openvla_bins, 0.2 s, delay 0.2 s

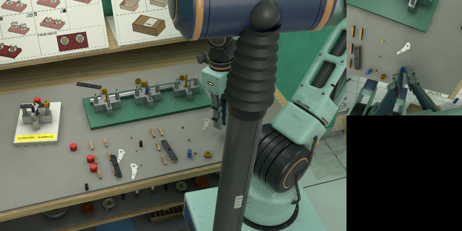R 133 13 1359, 5 78 62, 63 -51 59, 11. Camera 979, 2 -75 -66

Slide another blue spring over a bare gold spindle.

129 128 128 142 103 132 16
